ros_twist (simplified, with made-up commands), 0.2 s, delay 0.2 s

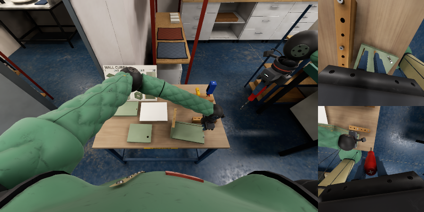R 513 -464 438, -1 1 -100, 35 -94 -1, 27. L 512 -327 54, 0 0 -100, -100 3 0, 18. Base. Head 0 54. Camera 135 -10 857, 58 0 -82, 0 -100 -1

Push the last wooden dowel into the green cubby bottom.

right_twist: {linear: {x: -0.002, y: 0.002, z: 0.002}, angular: {x: 0.00, y: 0.00, z: 0.00}}
right_gripper: {position: 0.000}
left_twist: {linear: {x: -0.004, y: -0.001, z: -0.041}, angular: {x: 0.00, y: 0.00, z: 0.00}}
left_gripper: {position: 0.018}
cmd_vel: {linear: {x: 0.000, y: 0.000}, angular: {z: 0.00}}
head: {pan: 0.00, tilt: 0.00}
